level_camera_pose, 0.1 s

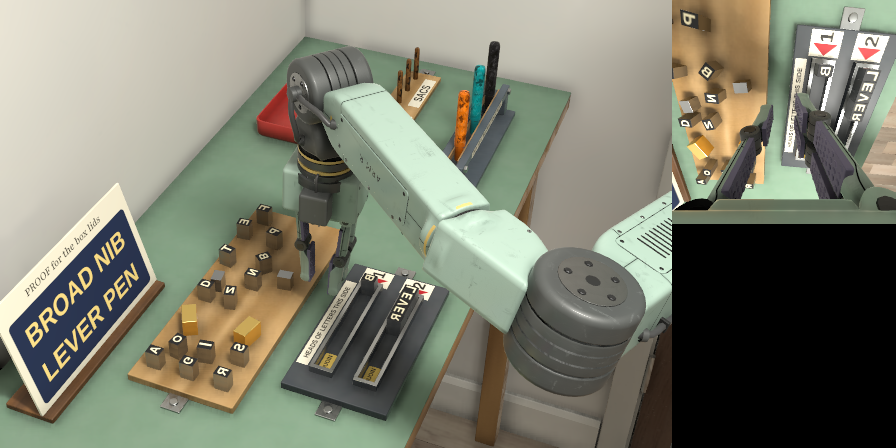R -8 815 952, -3 100 1, 95 3 -30, 23. Base. Camera 1685, 1 62 79, 100 -1 0
R498704488497600501595503470023 B500500500

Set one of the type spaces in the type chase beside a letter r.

R489704494499600500596501473023
